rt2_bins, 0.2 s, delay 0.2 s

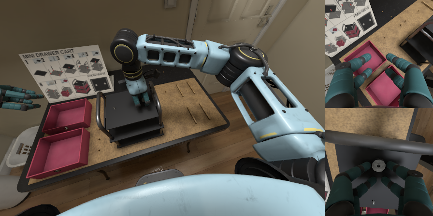R 426 23 229, 0 0 -100, -97 -23 0, 32, tips 18 -24 130, 19 24 131, -19 13 128, -19 -13 128. L 469 409 278, 47 -33 -82, -58 -82 0, 30, tips 19 22 131, 19 -24 131, -19 -23 131, -19 22 131. Base. Camera 124 -12 587, 57 -11 -82, -19 -98 0

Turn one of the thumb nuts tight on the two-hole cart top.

0 128 128 128 128 128 131 179 128 128 128 128 128 128 128 129 128 128 127 128 128 128 128 128 128 128 187 128 128 128 128 128 128 128 128 128 128 128 128 128 128 128
